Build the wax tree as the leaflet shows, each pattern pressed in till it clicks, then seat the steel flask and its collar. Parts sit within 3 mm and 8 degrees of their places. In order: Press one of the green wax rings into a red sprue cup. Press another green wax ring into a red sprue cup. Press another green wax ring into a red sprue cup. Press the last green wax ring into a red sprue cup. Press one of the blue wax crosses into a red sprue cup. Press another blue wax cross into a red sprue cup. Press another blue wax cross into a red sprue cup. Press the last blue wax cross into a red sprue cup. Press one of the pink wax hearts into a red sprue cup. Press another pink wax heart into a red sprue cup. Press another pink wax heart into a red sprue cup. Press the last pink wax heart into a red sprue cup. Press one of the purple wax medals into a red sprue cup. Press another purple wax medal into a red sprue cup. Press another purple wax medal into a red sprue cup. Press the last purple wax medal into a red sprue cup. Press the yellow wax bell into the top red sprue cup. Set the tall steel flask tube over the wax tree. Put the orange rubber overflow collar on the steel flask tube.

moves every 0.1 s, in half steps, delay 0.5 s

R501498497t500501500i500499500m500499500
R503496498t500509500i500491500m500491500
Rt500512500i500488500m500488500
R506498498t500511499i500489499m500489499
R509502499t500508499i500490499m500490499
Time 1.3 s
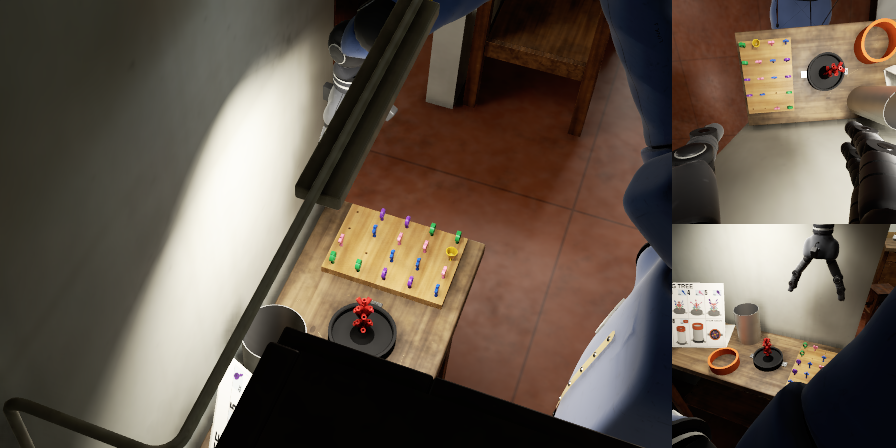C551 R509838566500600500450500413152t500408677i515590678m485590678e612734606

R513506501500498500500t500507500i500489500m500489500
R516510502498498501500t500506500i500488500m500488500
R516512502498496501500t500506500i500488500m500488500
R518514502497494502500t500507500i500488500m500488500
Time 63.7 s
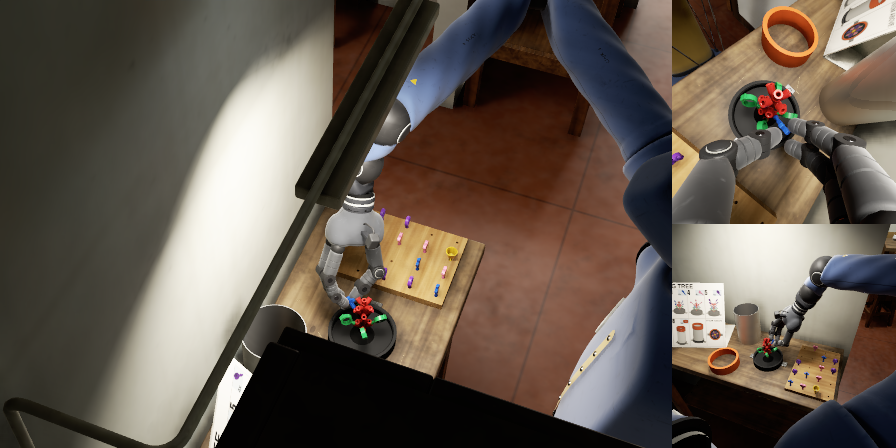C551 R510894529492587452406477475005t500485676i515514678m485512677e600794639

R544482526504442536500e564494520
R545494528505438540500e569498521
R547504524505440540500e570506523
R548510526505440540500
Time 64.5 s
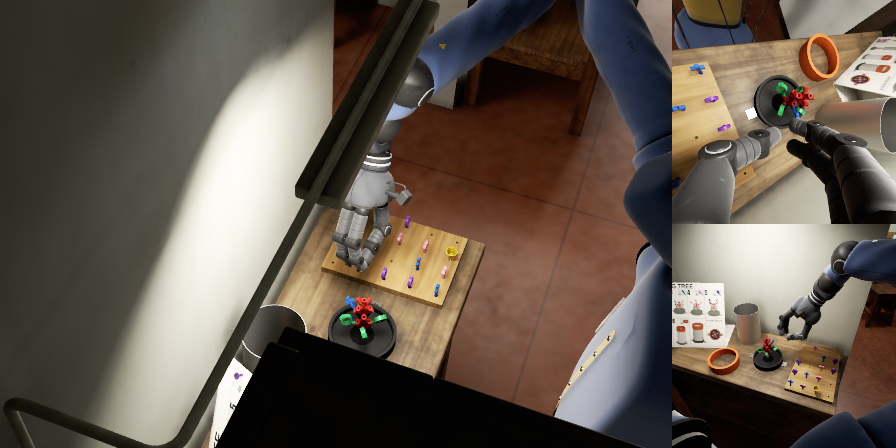C551 R517881542488586450439454435008t500485676i515515678m485514678e619787645

R543520525509442542500e565524515
R544520524506446539500e568526515
R544522524506452534500
R543524525505466526500
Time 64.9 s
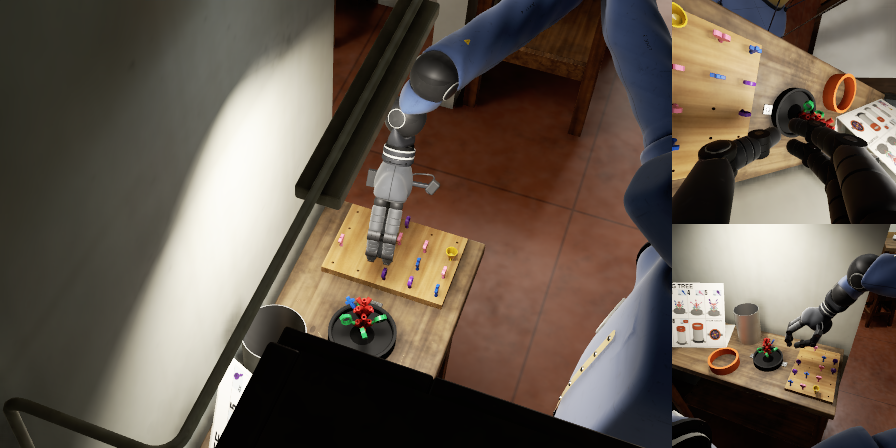C551 R527885548485584447489446417008t500485676i515515678m485514678e634791649

R539528522505480516500
R525524512503492508500
R511520502
R503512498
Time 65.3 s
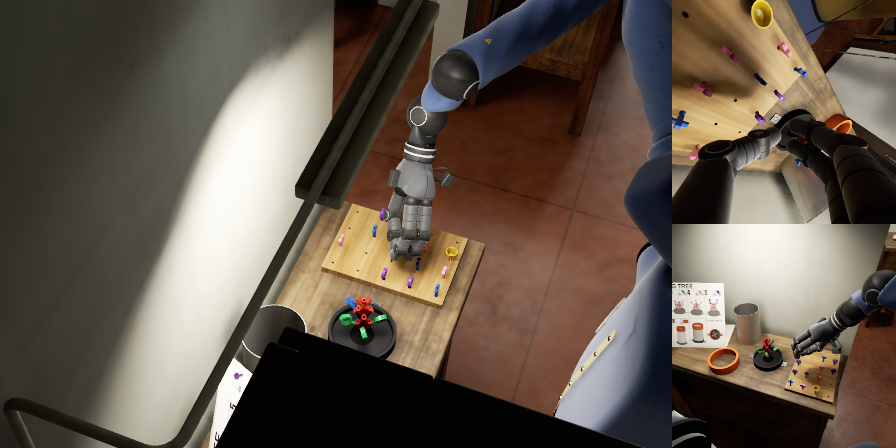C551 R536889553483582445540455420008t500485676i515515678m485514678e647796652

hold
hold
hold
hold
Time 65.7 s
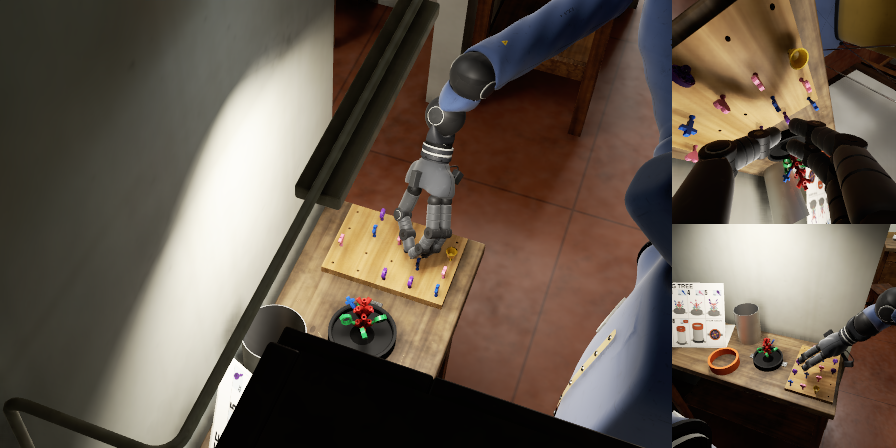C551 R544895558481580444559464428008t500485676i515515678m485514678e657801654

R501508497502500499500t500497500i500501500m500502500
R502516496
R502522496e498506501
R503522498500502500500i500501500
R502522499
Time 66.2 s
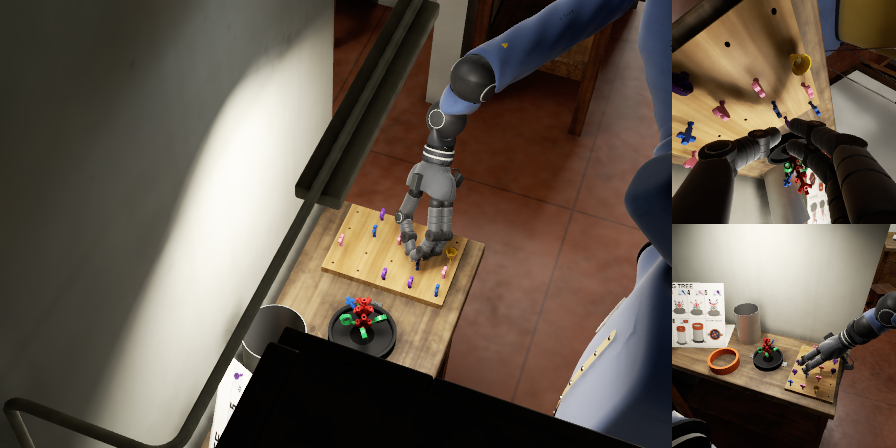C551 R544897558481581444559464428008t500485676i515515678m485514678e658802654

R502520499
hold
R501502497
hold
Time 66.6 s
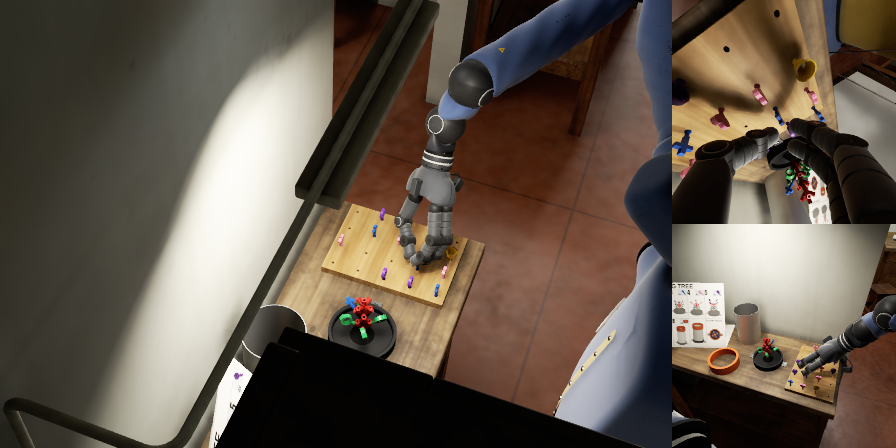C551 R545901558481581444559464428012t500482676i515516678m485516678e656803654

hold
Rt500503500i500496500m500496500
Rt500504500m500495500
Ri500495500
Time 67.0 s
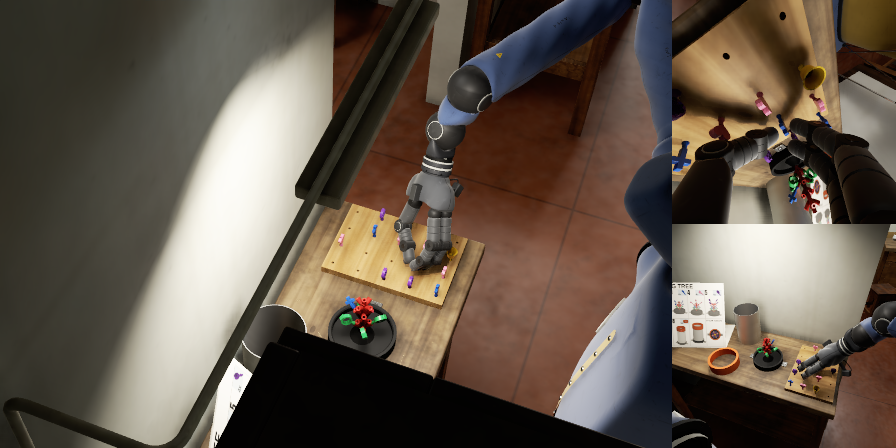C551 R545905558481581444558464427012t500482676i515516678m485516678e656804655

Rt500504500i500495500m500495500
Rt500504500i500495500m500495500
Ri500495500m500495500
R501496497t500504501
R501484497t500504498i500496498m500497498
R499468496t500514493i500488494m500490495
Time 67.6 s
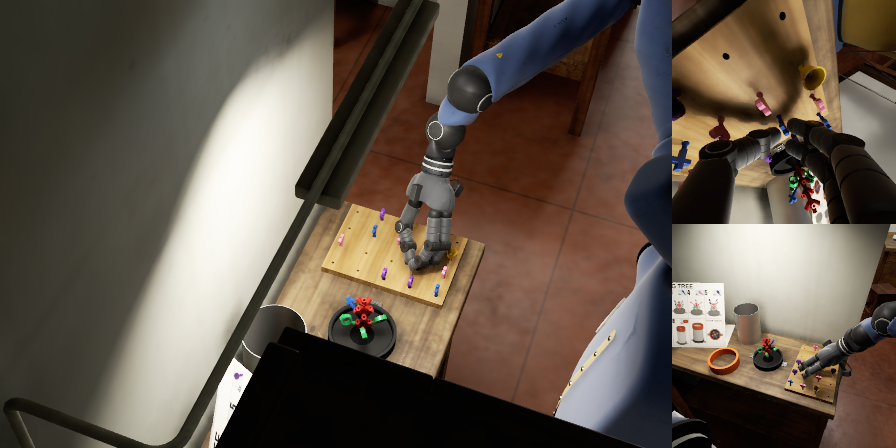C551 R545905558481581444558464427004t500485676i515512678m485512678e656805655

R499446491503498501500t500523486i500480489m500483491
R497432485507494503500t500523486i500478489m500483491e498460489
R494428468520484506500t500523487i500478489m500485492
R489432454534472508500t500522488
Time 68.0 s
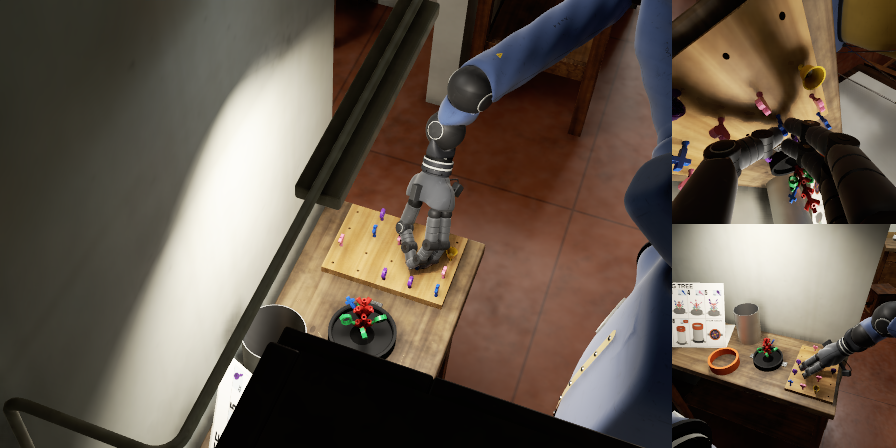C551 R545904558481581444558464427000t500488677i515509679m485507678e656804655

R484446446542464509500e399408463
R484460446543462507500i500477489e386408451
R486472449541462504500e385408442
R489480447537462502500e386408429
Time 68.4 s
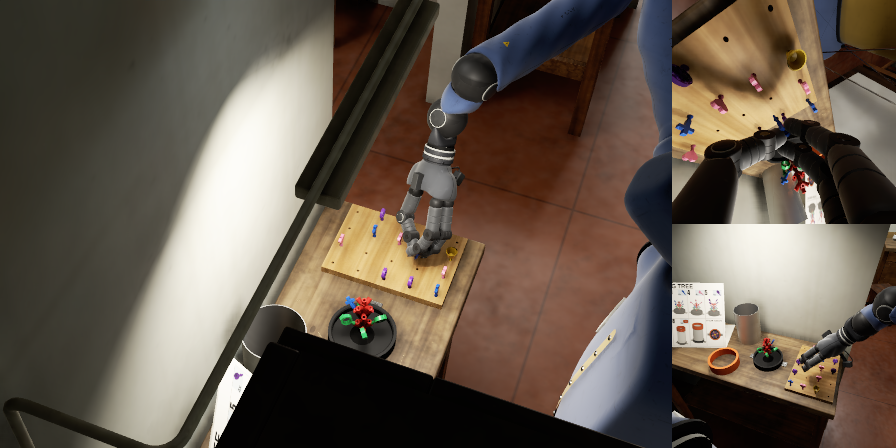C551 R544893557481583447561467428000t500492674i515508678m485501675e656799654

R489488447534464501500
R489492450535466499500
R487496451534466497500
R487500451533466495500
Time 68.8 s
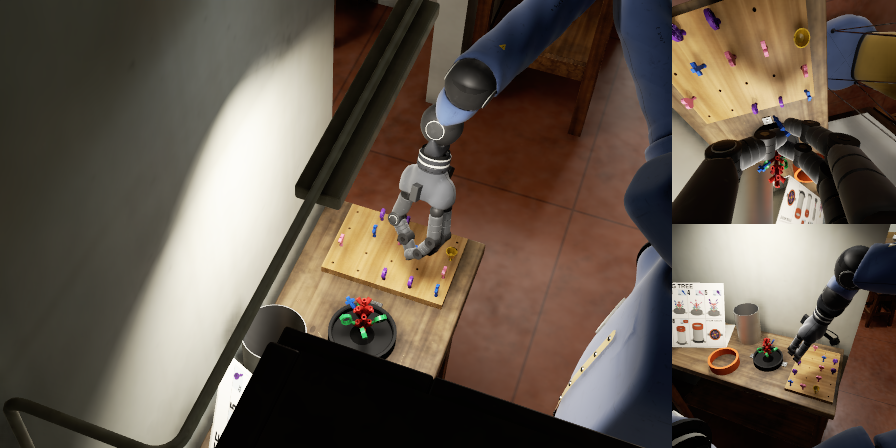C551 R541883547487594469580492440000t500492674i515508678m485501675e636780646

R489504450532468494500
R490506452531468492500e399446382
R490506452529466490500
R490506452528466488500
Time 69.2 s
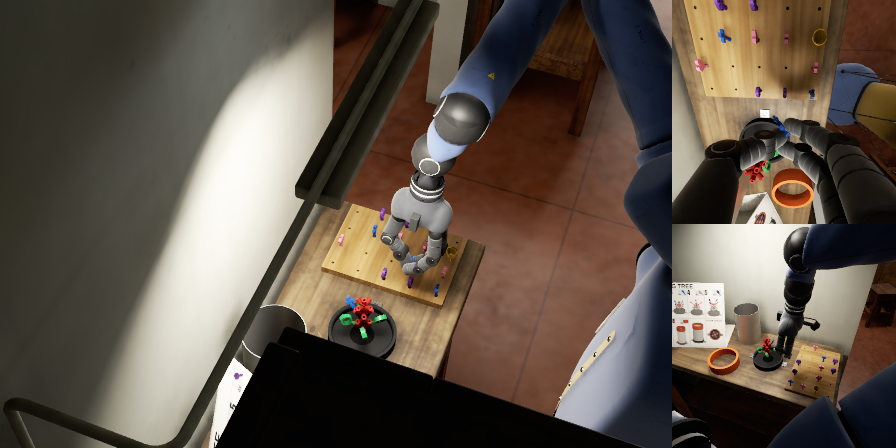C551 R539881538492599491593504462000t500492674i515508678m485501675e612761629

R488506453529468486500
R488506453531468485500
R488508448529470483500t500521489i500477488
R487510444527470482500e430490350
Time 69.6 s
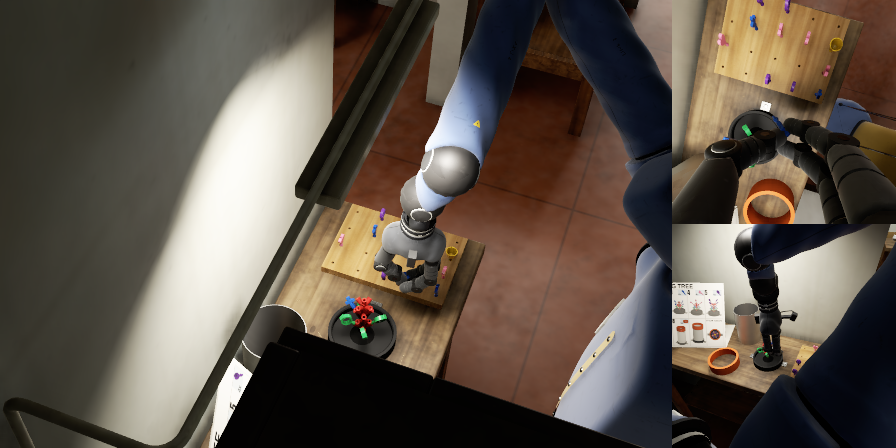C551 R536883528497599513599505488000t500492674i515508678m485501675e588748605

R485512441525472483500e441494352
R484514446517482489500e460496373
R482518454510490493500e469504410
R483520478e476512456
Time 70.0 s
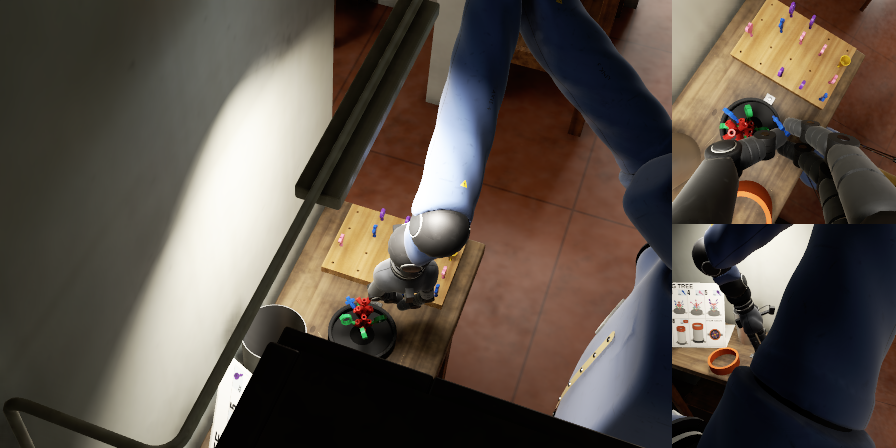C551 R534884519502594533599494512000t500492674i515508678m485501675e570741577

R485522495e481518489
R484520501i500476487e489514505
R487514502
R491508501
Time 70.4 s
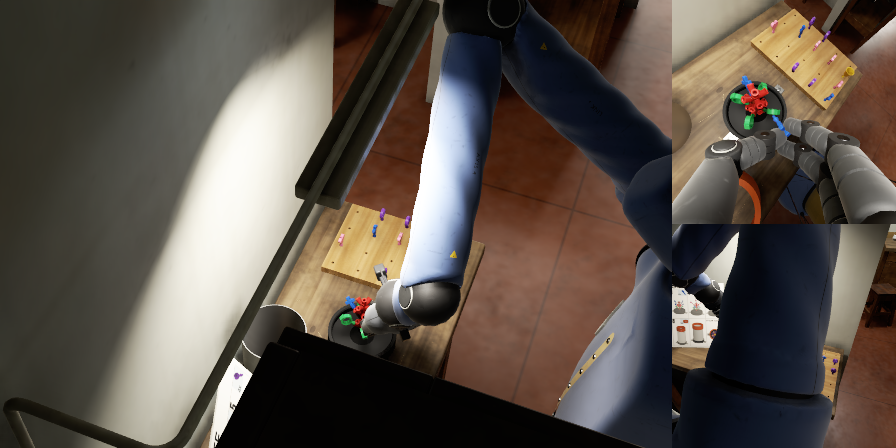C551 R530887508505588548595481526000t500492674i515508678m485501675e557739546

R494506502
R494506502
hold
hold
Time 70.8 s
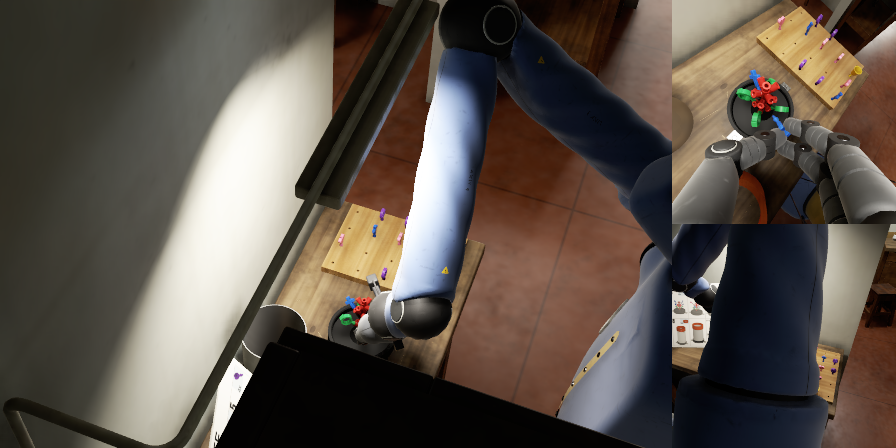C551 R528891508505587548594480527000t500492674i515508678m485501675e553742540

hold
hold
hold
hold
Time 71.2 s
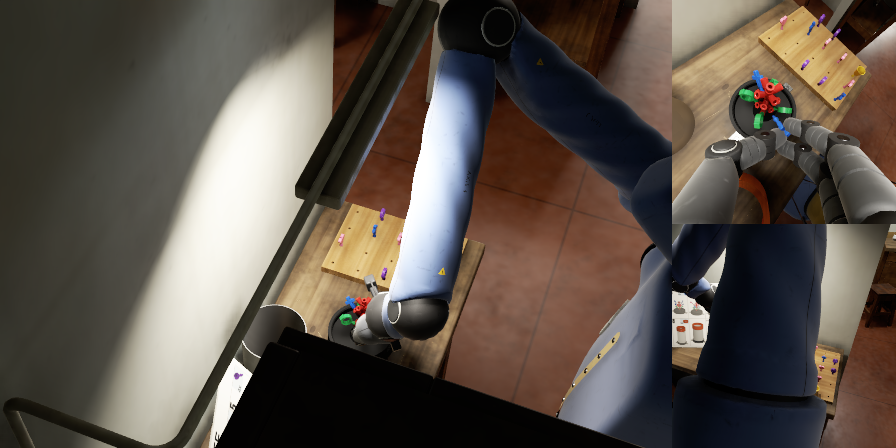C551 R527892508504587548594481527000t500492674i515508678m485501675e553742540

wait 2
Re507504507
R496502501e513506508
R498500501e517508508
Re519508507
Re521510503
Re523512502
Re524516503
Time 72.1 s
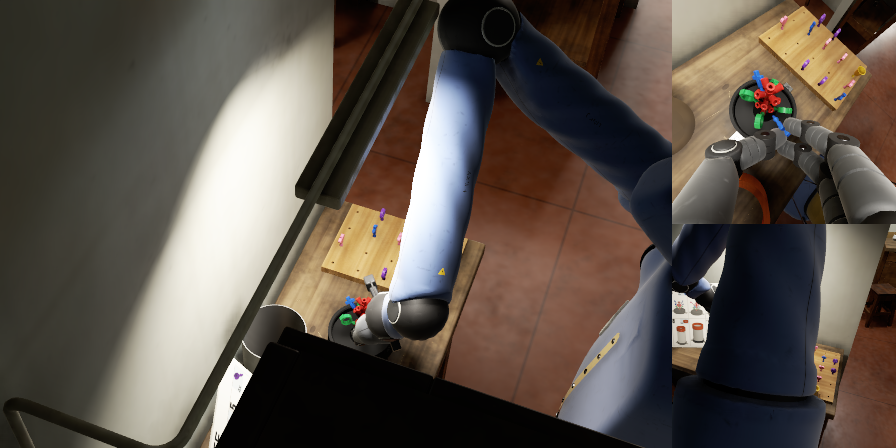C551 R527892508504587548594481527000t500492674i515508678m485501675e553743540

Rt500520489i500475486e525520505
Re527520504
Re526520502
Re526520502
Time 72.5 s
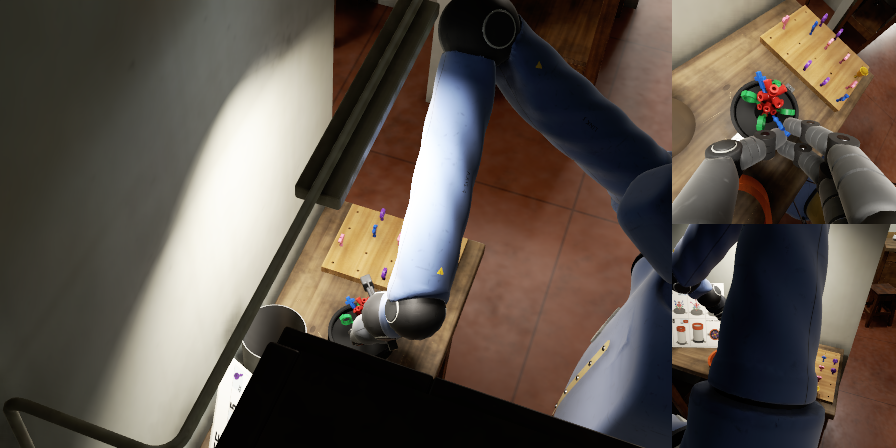C551 R526893508504588548594480527000t500492674i515508678m485501675e557744542

Re526520502
Re524520501
Re523520499
Re522520500
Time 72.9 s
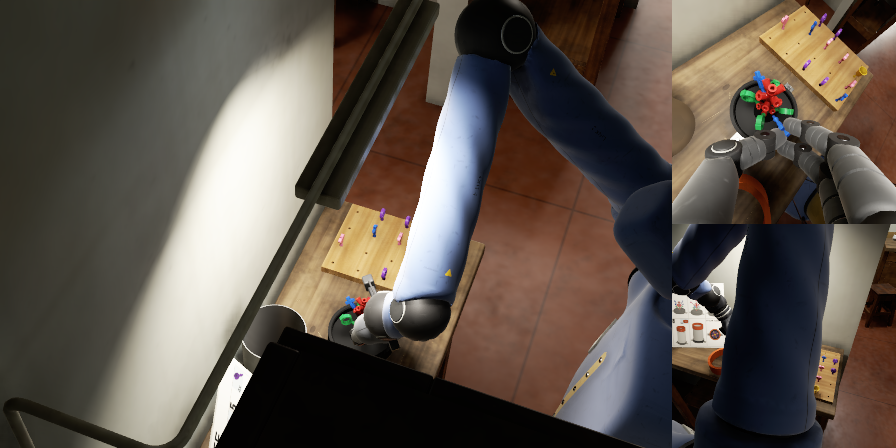C551 R526892508504588548594480527000t500492674i515508678m485501675e563748542

R501498497e519518500
Re516516499
R501500497e512516500
Re509512499
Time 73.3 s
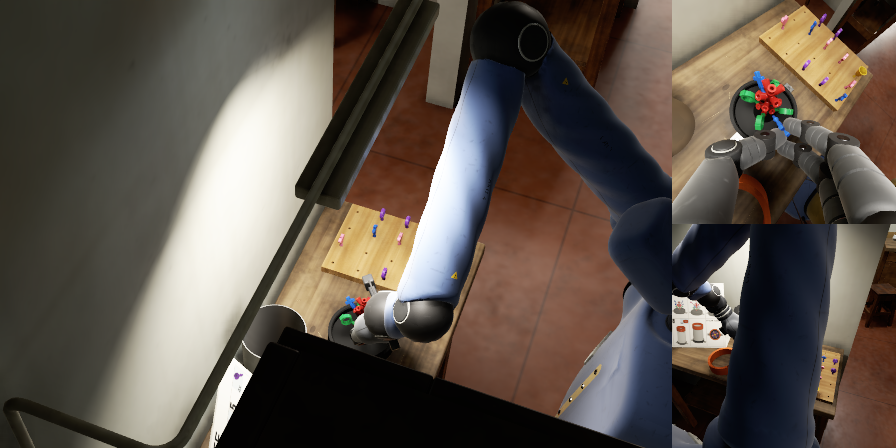C551 R526892508504588548594480527000t500492674i515508678m485501675e569751543

hold
hold
hold
hold
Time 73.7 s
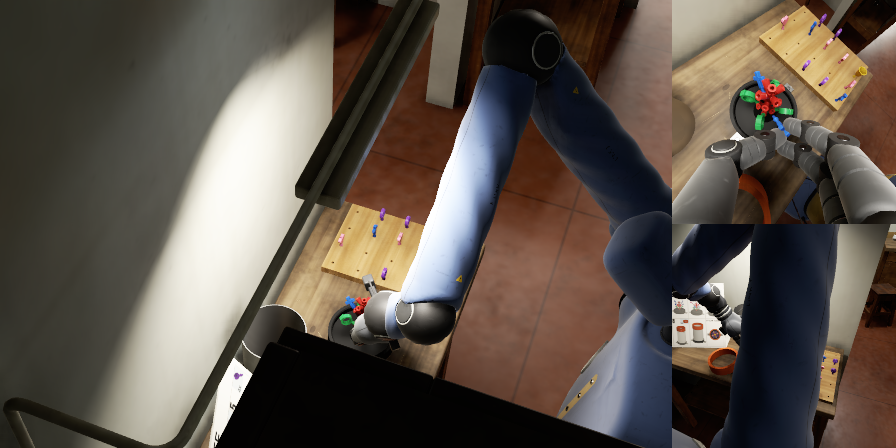C551 R526892508504588548594480527000t500492674i515508678m485501675e574755543

hold
hold
R502500499502504496500e502502484
R500500500503508493500e503498472
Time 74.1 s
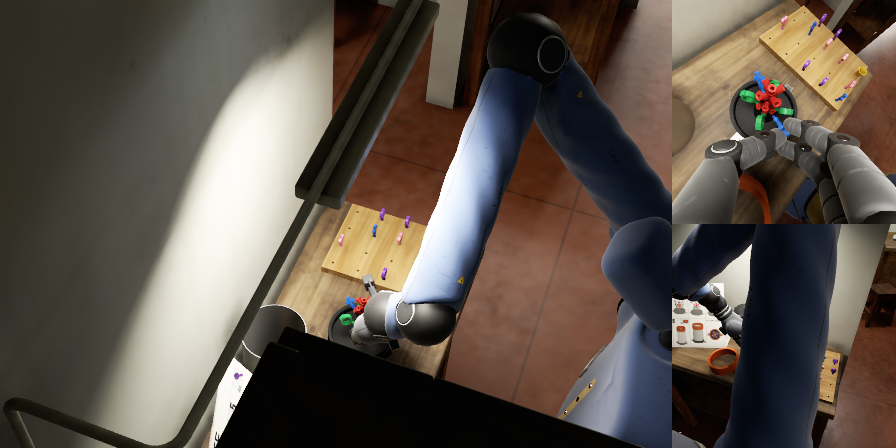C551 R526892508504587548594480527000t500492674i515508678m485501675e575756542

R496502501e503494472
R492504503e505490478
R493508507e505492482
R493508507e505494485
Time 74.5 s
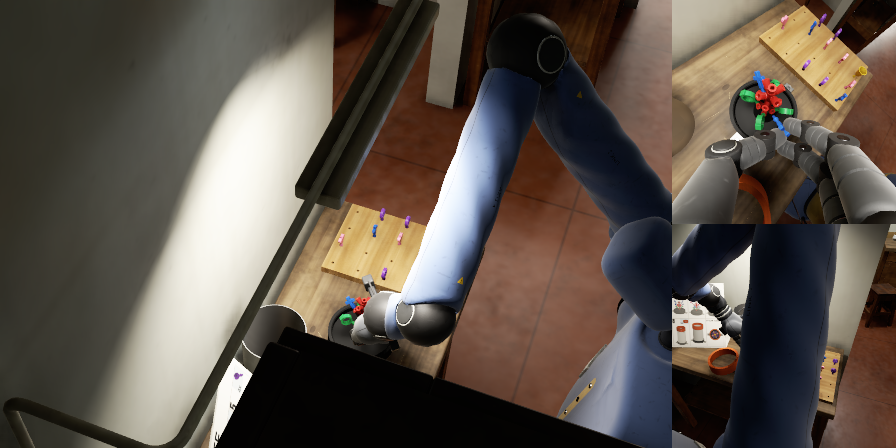C551 R526893508505587548594480527000t500492674i515508678m485501675e575756542

R495504503e502498492
Rt500519490i500474486m500486493e501500497
hold
hold
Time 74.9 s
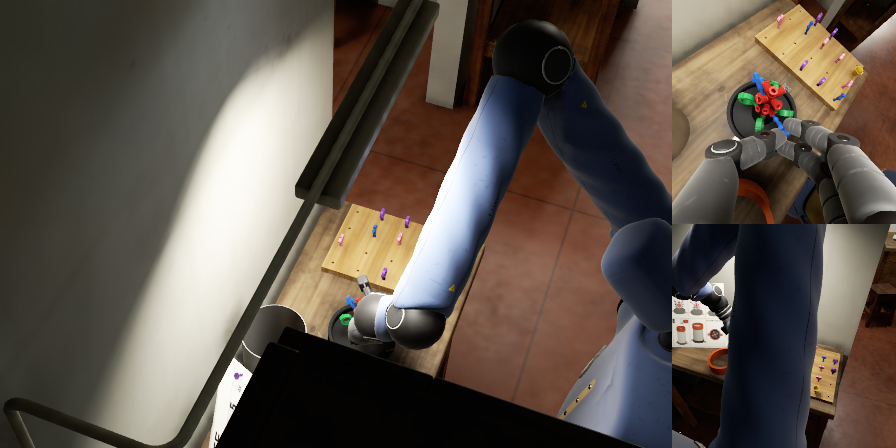C551 R525894509509587549594477523000t500492674i515508678m485501675e576755537

R497504502
R493508504
R492510506
R491512508
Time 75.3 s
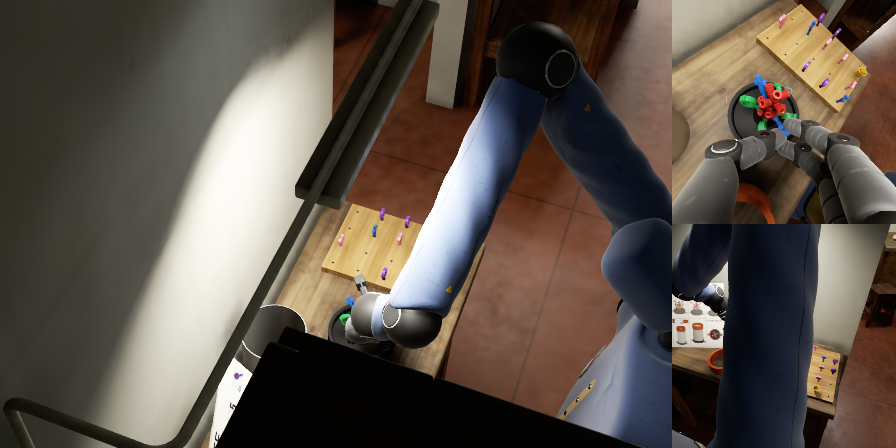C551 R524895510509587549594477523000t500492675i515508678m485501675e577754534

hold
Rt500522488i500478489
R498504501
R503500498
